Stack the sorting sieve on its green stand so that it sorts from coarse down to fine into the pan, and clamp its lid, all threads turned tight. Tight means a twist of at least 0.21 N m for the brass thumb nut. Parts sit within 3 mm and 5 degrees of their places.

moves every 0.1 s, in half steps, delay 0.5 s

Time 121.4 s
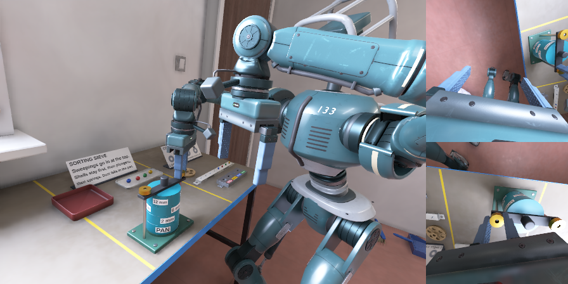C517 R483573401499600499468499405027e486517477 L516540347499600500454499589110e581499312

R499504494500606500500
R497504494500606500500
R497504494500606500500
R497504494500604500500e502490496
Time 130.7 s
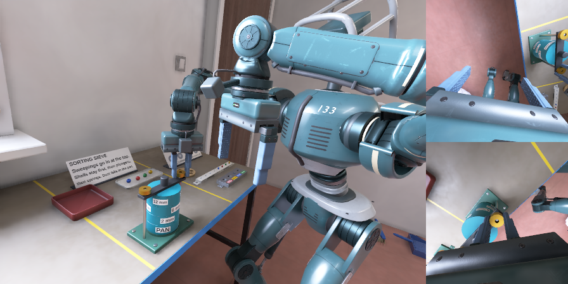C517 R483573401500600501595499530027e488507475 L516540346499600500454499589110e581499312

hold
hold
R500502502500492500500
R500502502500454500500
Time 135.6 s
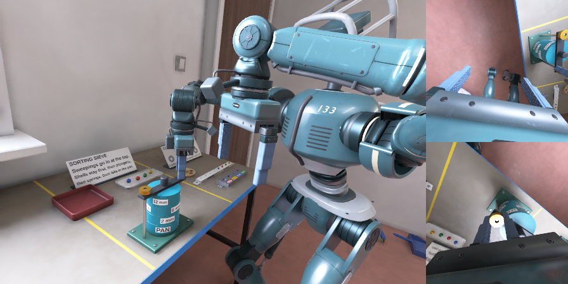C517 R483573401501600499517499402027e486518477 L516540346499600500454499589110e581499312

R500500498502610500500e502486496
R500500498502610500500
R500500498502608500500
R500500498500610500500
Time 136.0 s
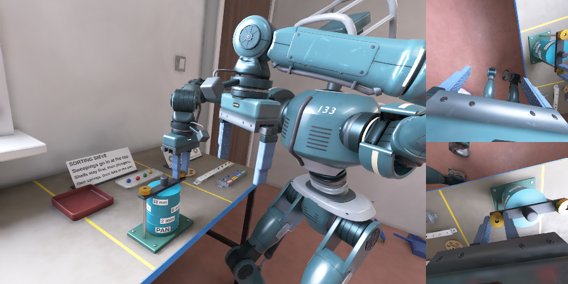C517 R483573401500600499439499421027e486516477 L516540346499600500454499589110e581499312

R500500498500610500500
R500500498500608500500
R500500498502608500500e503484494
R500500498502610500500
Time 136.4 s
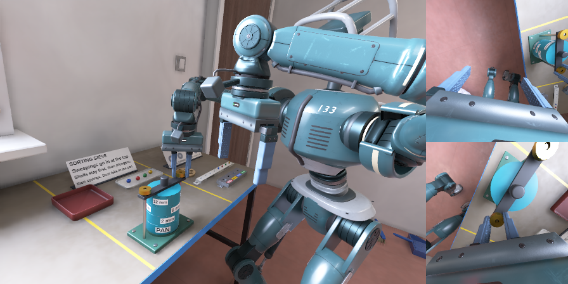C517 R483573401499600500400499493027e486514477 L516540346499600500454499589110e581498312

R500500498502610500500
R500500498502608500500
R500500498502610502500
R500500498502610502500
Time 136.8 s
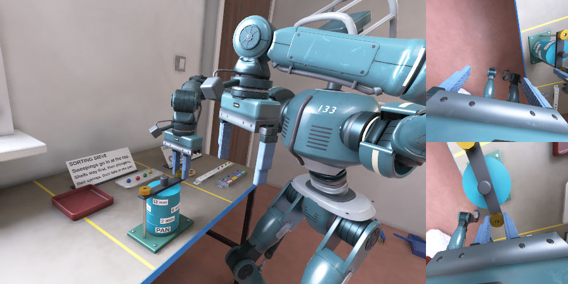C517 R483573401499600500427500569027e486513477 L516540346499600500454499589110e581498312

R500500498502610500500
R500500498500610500500e504484498
R500500498502608500500
R500500498502602500500
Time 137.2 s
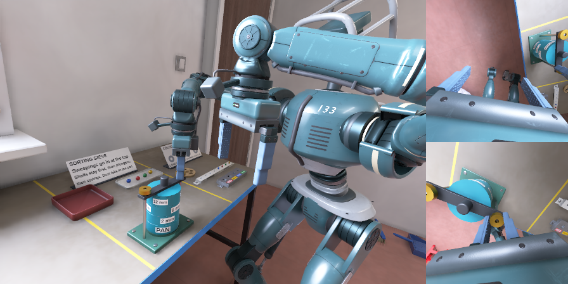C517 R483573401500600501502499600027e487510476 L516540346499600500454499589110e581498312

R500500498500564500500
hold
hold
R500498498500500500500
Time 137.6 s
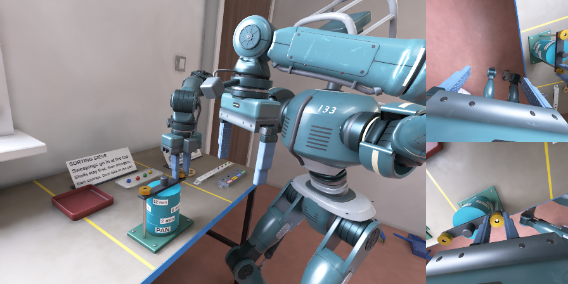C517 R483573401500600501576500565027e487508476 L516540346499600500454499589110e581498312

hold
R500498498500500500513
hold
hold
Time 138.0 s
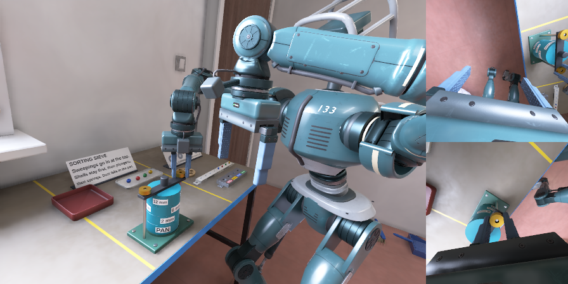C517 R483573401500600501598499522027e488506475 L516540346499600500454499589110e581498312

hold
R500502502500492498500
R500502502500452498500
R500500502500412500500
R500500500498394500500
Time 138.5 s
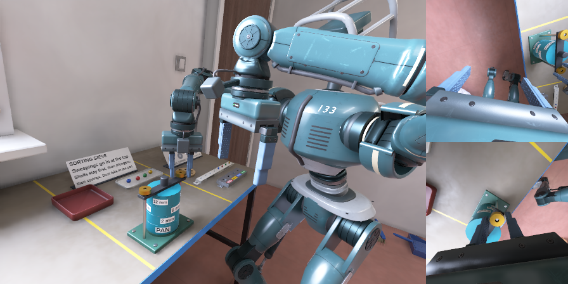C517 R483573401500600501598500521040e488506475 L516540346499600500454499589110e581498312

R500500500498390500500e498508500
R500500500500390500500
R500500500500390502500
R500500500498390500500
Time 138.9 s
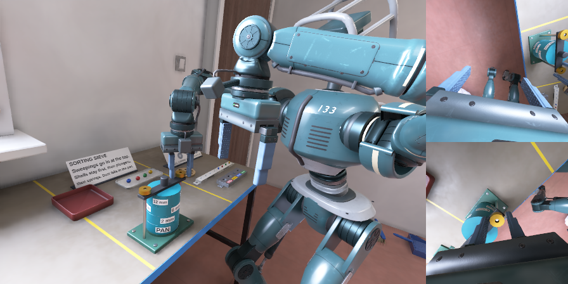C517 R483573401501600501589499545040e488507475 L516540346499600500454499589110e581498312

R500500500498390500500
R500500500500392500500
R500500500500392500500e500502498
R500502500500390500500
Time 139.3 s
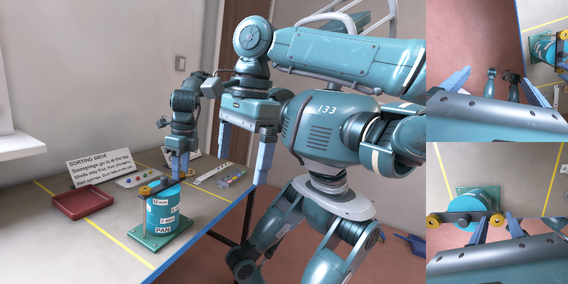C517 R483573401500600501517499599040e487510476 L516540346499600500454499589110e581498312

R500500500498390500500
R500500500498392500500
R498500500500392500500
R500500500500390500500
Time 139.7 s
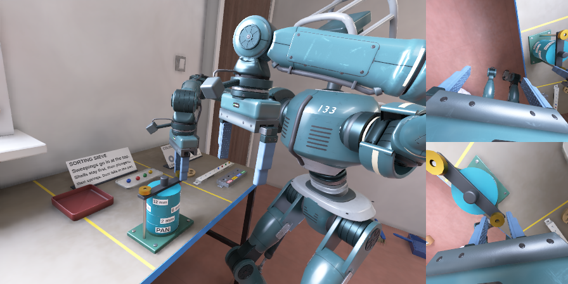C517 R483573401499600501446499584040e487512476 L516540346499600500454499589110e581498312

R500500500500390500500
R500500500500390500500e500502500
R500500500498392500500
R500500500498392500500
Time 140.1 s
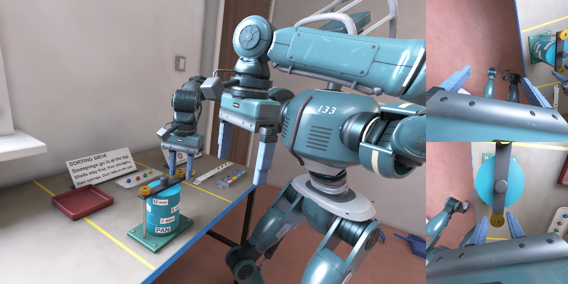C517 R483573401499600500400499506040e486514477 L516540346499600500454499589110e581499312

R500500500500390500500
R500500500500390500500
R500500500500390500500
R500500500500390500500e500500498
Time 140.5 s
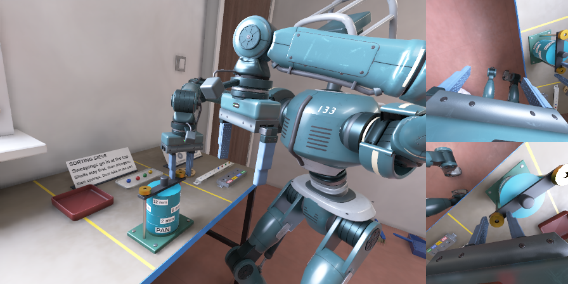C517 R483573401499600499422499438040e486516477 L516540346499600500454499589110e581499312

R502502500500390500500
R502500500500390500500
R500500500500400500500
R498500500500438500500
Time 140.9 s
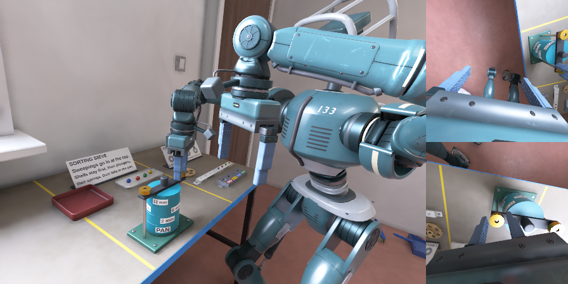C517 R483573401500600499493499400040e486518477 L516540346499600500454499589110e581499312

R500500500500478500500
hold
R500500500500500500482
hold
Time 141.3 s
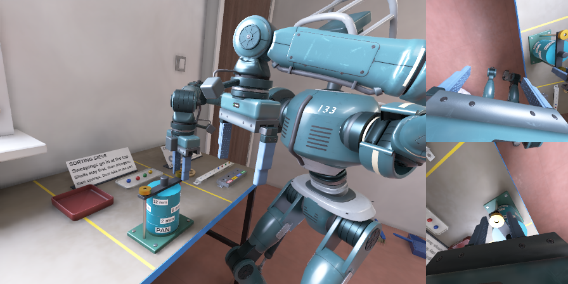C517 R483573401501600499569499428040e486519477 L516540346499600500454499589110e581498312

hold
hold
R500500500500508500500
R500500500500546500500
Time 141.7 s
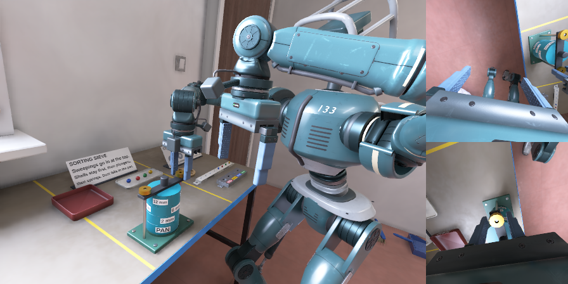C517 R483573401501600500582499442040e485519477 L516540346499600500454499589110e581498312

R500500500500588500500
R500500500500608500500e502488498
R500500500500610500500
R500500500502608500500
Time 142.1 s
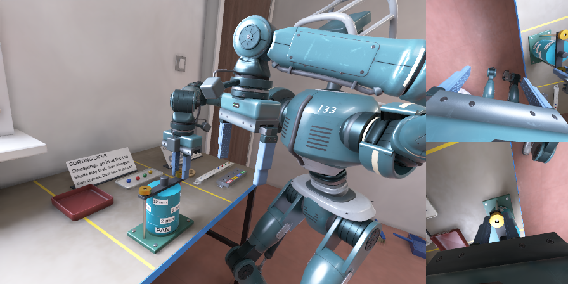C517 R483573401501600500581499441027e485519477 L516540346499600500454499589110e581498312

R500500500502610500500
R500500500500610500500
R500500500500610500500
R500500500502610500500
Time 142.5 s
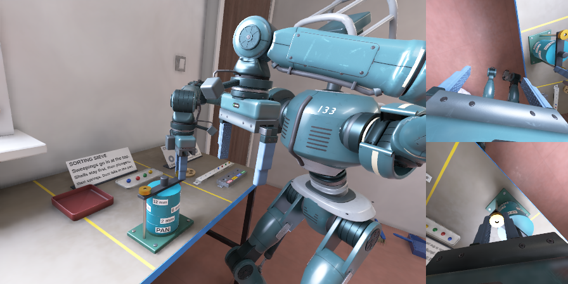C517 R483573401500600499518499402027e486518477 L516540346499600500454499589110e581499312

R500500500502610500500e502484496
R500500498500610500500
R500500500500610500500
R500500500502610500500
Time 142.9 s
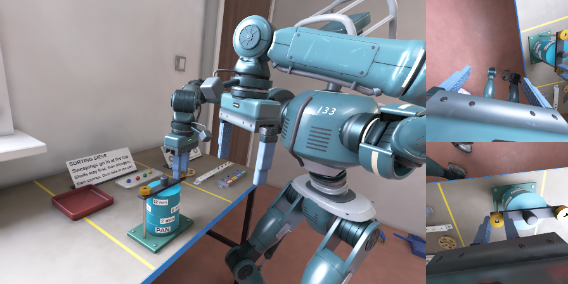C517 R483573401500600499448499415027e486517477 L516540346499600500454499589110e581499312

R500500500502608500500
R500500500500610500500
R500500500500610500500e502488498
R500500500500610500500
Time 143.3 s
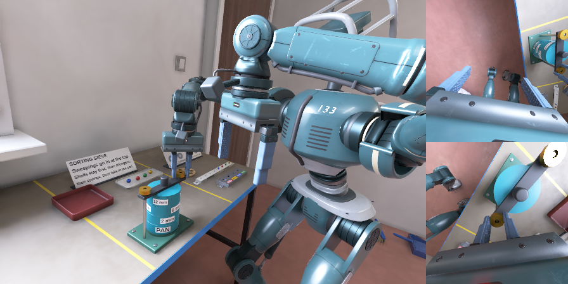C517 R483573401499600499400499492027e486514477 L516540346499600500454499589110e581498312

R500500500500610500500
R500500500502610500500
R500500500502610500500e504486496
R500500500502608500500
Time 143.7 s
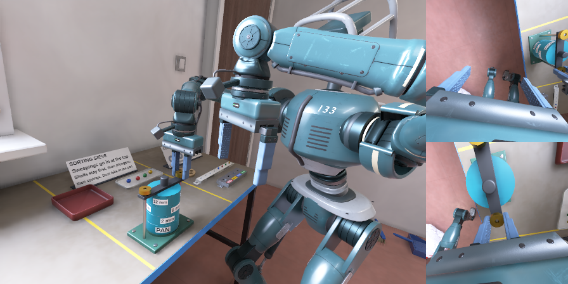C517 R483574401499600500420499560027e486514477 L516540346499600500454499589110e581499312

R500500500502610500500
R500500500502610500500
R500500500502610500500
R500500500502610498500
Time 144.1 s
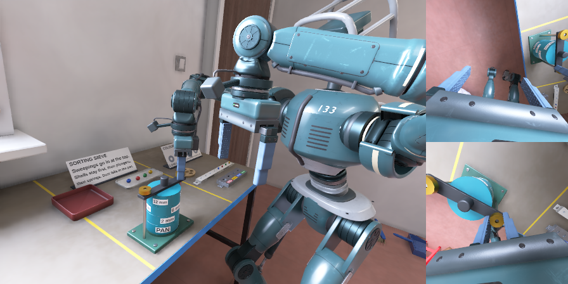C517 R483574401499600501492499600027e487512476 L516540346499600500454499589110e581498312

R500500498502602498500e504484496
R500500498502564500500
R500500498500522500500
hold
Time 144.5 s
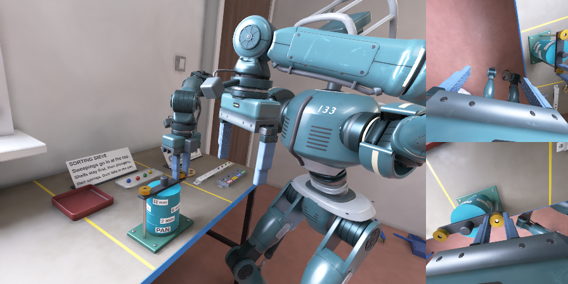C517 R483574401500600500576500565027e487509476 L516540346499600500454499589110e581499312

hold
R500500500500500500513
hold
hold
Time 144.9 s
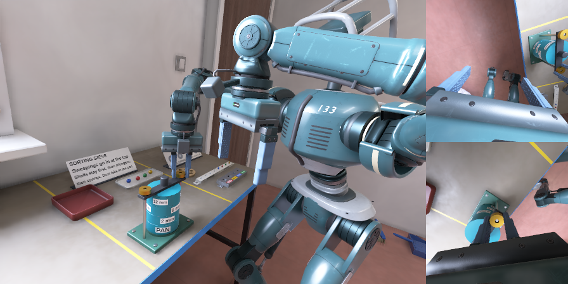C517 R483574401500600501598499522027e488506475 L516540346499600500454499589110e581498312

hold
R502500500500492498500
R500500500500452498500
R500500500500412500500
R500500500498394500500
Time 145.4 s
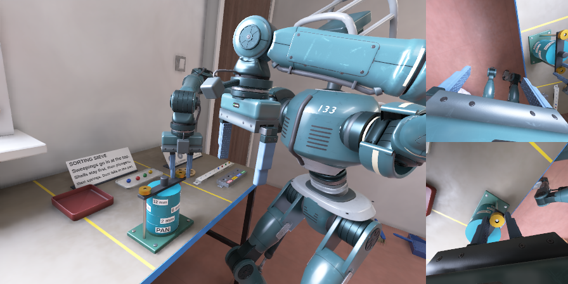C517 R483574401500600501598500521040e488506475 L516540346499600500454499589110e581498312

R500500500498390500500
R500500500500390500500
R500500500500392502500
R500500500498390500500e500502502
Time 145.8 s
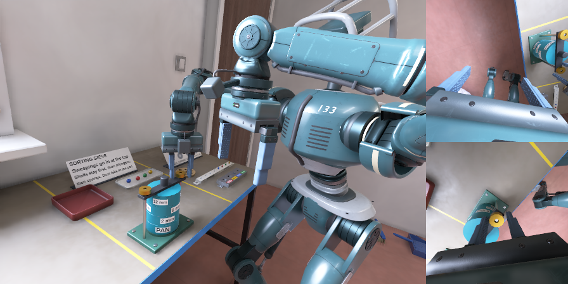C517 R483574401501600501593499536040e488507475 L516540346499600500454499589110e581498312

R498500500498390500500
R498500500500392500500
R500500500500390500500
R500500500498390500500
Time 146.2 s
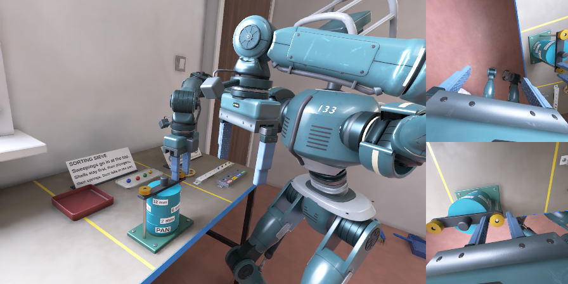C517 R483574401500600501527499596040e487511476 L516540346499600500454499589110e581498312

R500500500500392500500
R500500500500390500500
R500500500498390500500
R500502502500390500500e499506506
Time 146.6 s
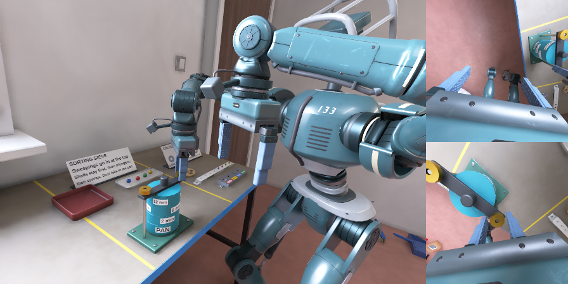C517 R483574401499600501456499590040e487512476 L516540346499600500454499589110e581499312

R500500500500390500500
R500500498500390500500
R500500500500392500500
R500500500500390498500
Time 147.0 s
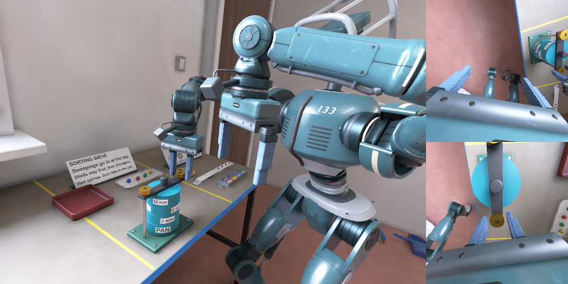C517 R483573401499600500404499527040e486514476 L516540346499600500454499589110e581499312

R502500500498390498500e500500502
R500500500498390500500
R500500500500390500500
R500500500500390500500
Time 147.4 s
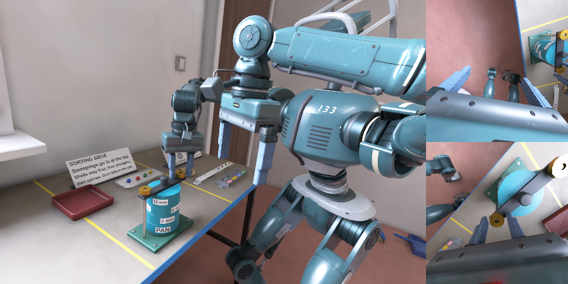C517 R483574401499600499416499447040e486516477 L516540346499600500454499589110e581498312

R500500500498390500500
R500500500498392500500
R500500500500398500500
R500500500500436500500
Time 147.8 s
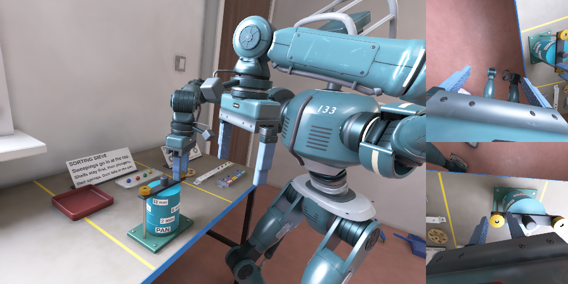C517 R483573401500600499483499401040e486517477 L516540346499600500454499589110e581499312

hold
hold
R500500500500500500460
hold
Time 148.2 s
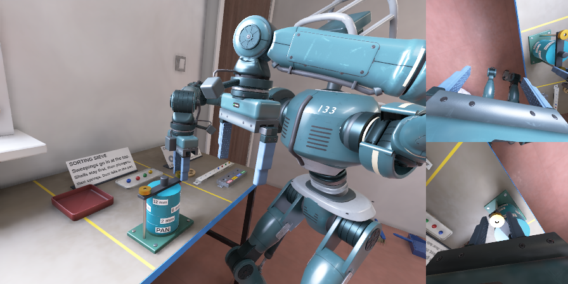C517 R483574401501600499562499421040e485519477 L516540346499600500454499589110e581499312

hold
hold
hold
hold
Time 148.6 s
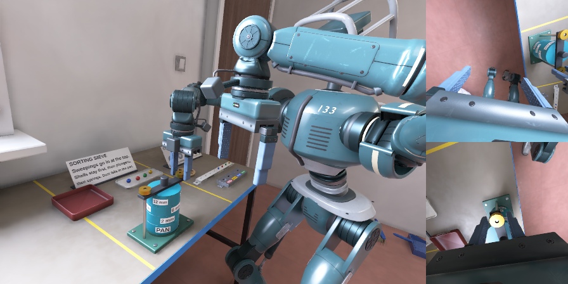C517 R483574401501600499581499442040e485520477 L516540346499600500454499589110e581499312

R500500500500508500500
R500500500500546500500e500492502
R500500500502586500500
R500500500502602500500
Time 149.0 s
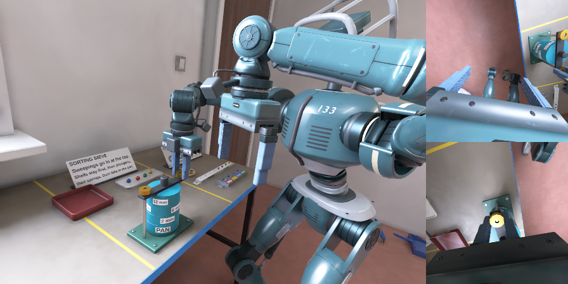C517 R483574401501600499581499442027e485520477 L516540346499600500454499589110e581499312

R500500500502606500500
R500500500502608500500e502488498
R500500500502606500500
R500500500502606500500
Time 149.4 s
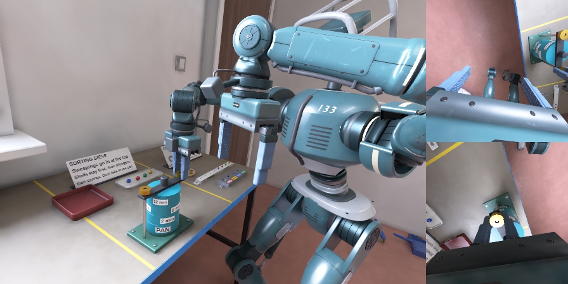C517 R483574401501600499557499418027e485519477 L516540346499600500454499589110e581498312

R500500500502608500500
R500500500502608500500
R500500500502606500500
R500500500502606500500e502488496
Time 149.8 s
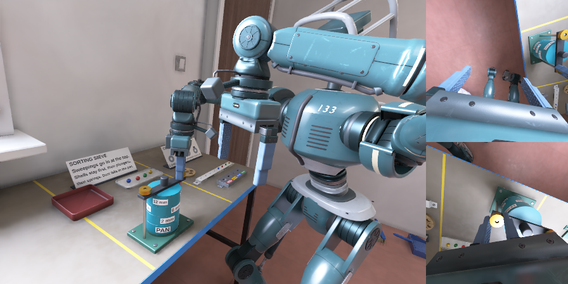C517 R483574401500600499490499400027e486518477 L516540346499600500454499589110e581498312

R500500500502608500500
R500500500502608500500
R500500500502606498500
R500500500502606498500
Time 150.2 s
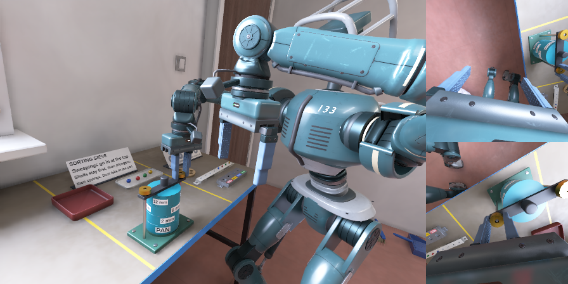C517 R483574401499600498421499439027e486517478 L516540346499600500454499589110e581498312

R500500500502606500500e502488498
R500500500502608500500
R500500500502608500500
R500500500502608500500
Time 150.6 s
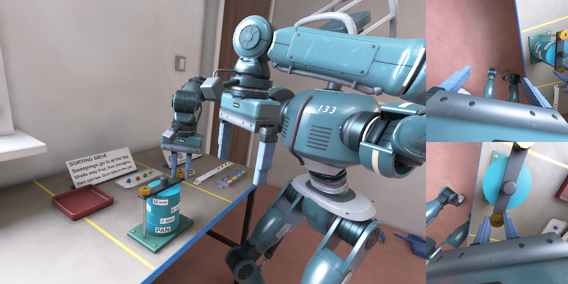C517 R483574401499600499401499516027e486515477 L516540346499600500454499589110e581498312

R500500500502610500500e504486498
R500500500500612500500
R500500500502606500500
R500500500502566500500
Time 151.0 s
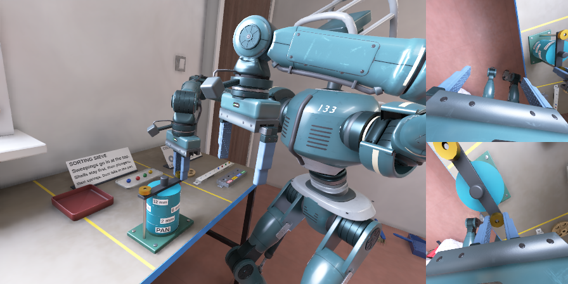C517 R483574401499600500443499582027e486513476 L516540346499600500454499589110e581498312

R500500500500526500500
hold
hold
R500500500502536500500
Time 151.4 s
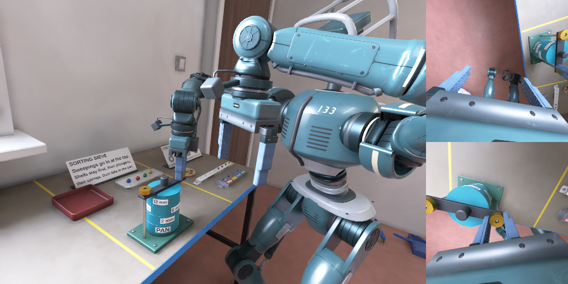C517 R483574401500600501528499596029e487510476 L516540346499600500454499589110e581499312

R500500500502570500500
R500500500502580500500
R500500500500574500500
R500500500500548500500
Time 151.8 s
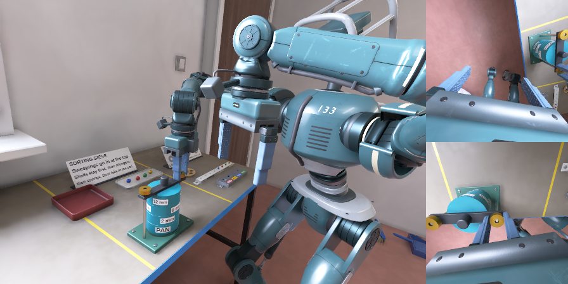C517 R483574401500600501538499592029e487510476 L516540346499600500454499589110e581499312

R500500500
hold
hold
R500500500502500500518
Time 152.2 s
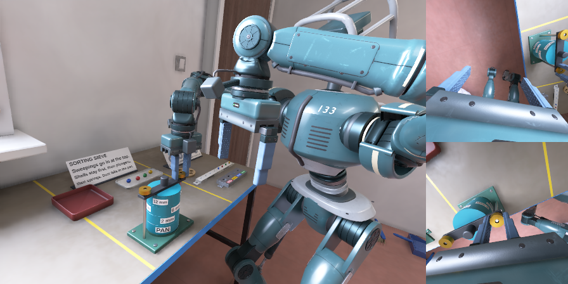C517 R483574401501600501576499565028e487509476 L516540346499600500454499589110e581499312

R500500500502490500500e502494496
R500500500500452500500
R500500500500412498500
R500500500500394498500
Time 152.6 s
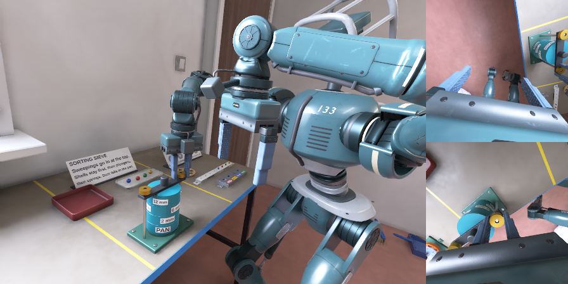C517 R483574401500600500584500554028e487509476 L516540346499600500454499589110e581499312

R500500500498392500500
R500500502498390500500
R500500500500390500500e498506502
R498500500500390502500
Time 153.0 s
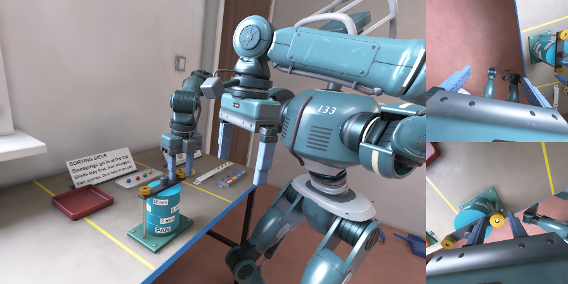C517 R483574401500600501568499573046e487508475 L516540346499600500454499589110e581499312

R500500500498390500500
R500502500500390500500
R500500500500390500500
R502500498498390500500e500502500
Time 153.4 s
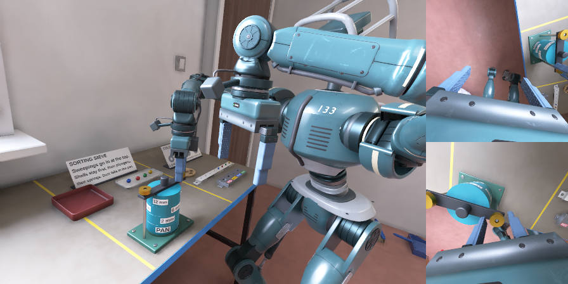C517 R483574401500600501482499598046e487512476 L516540346499600500454499589110e581498312

R500498500498400500500
R500486500500438500500
R498474498500476500500
R490464483500488500500
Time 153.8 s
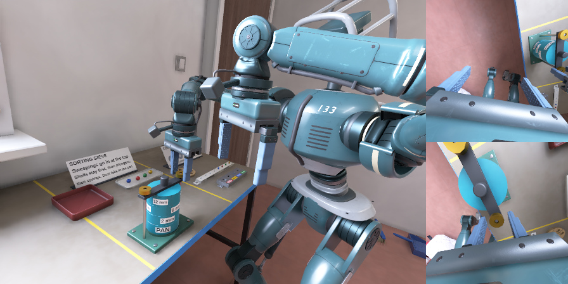C517 R483574401499600500420499560046e486514476 L516540346499600500454499589110e581498312

R478460466500486500500
R469466451500476500500
R462476442500468500500
R457484434500466500500
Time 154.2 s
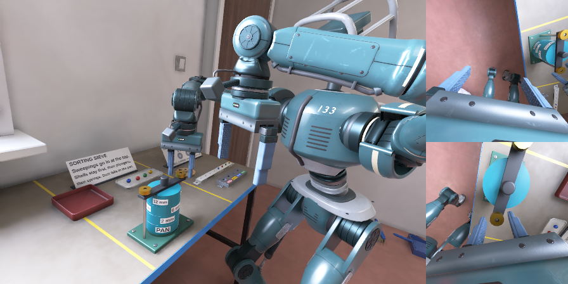C517 R483572401499600499400499506046e486514477 L516540346499600500454499589110e581499312

R455488430500464500500
R457500438500464500500
R464516447500464500500
R474538460500468502500
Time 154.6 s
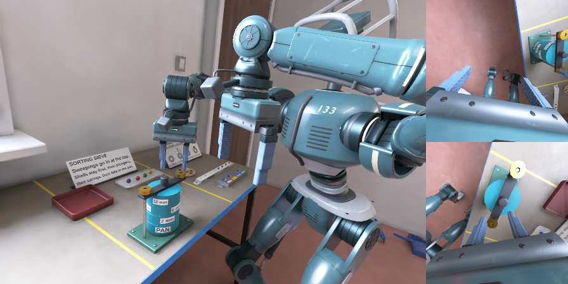C517 R478564393499600499400499490046e487511470 L516540346499600500454499589110e581499312

R481552472498472502500
R490548485498480500500
R496534496500488500500
R500518500500494502500
